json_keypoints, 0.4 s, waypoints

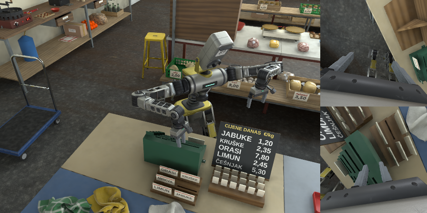R 402 -380 230, 13 10 -99, 43 -90 -4, 32. L 357 188 297, 0 0 -100, 0 -100 0, 110. Base. Camera 1273 -933 1235, -73 35 -59, 44 90 0
{"right": {"points": [386.9, -392.3, 348.4, 391.1, -356.8, 231.0, 413.4, -403.6, 229.1]}, "left": {"points": [357.4, 187.8, 417.5, 357.6, 122.7, 297.5, 357.4, 252.7, 297.4]}, "base": [0.0, 0.0, 0.000]}

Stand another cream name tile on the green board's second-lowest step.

{"right": {"points": [415.4, -430.6, 349.1, 440.2, -405.7, 231.4, 421.3, -454.0, 228.7]}, "left": {"points": [357.6, 187.6, 417.3, 357.7, 122.6, 297.3, 357.6, 252.6, 297.3]}, "base": [-0.1, 0.0, 0.000]}
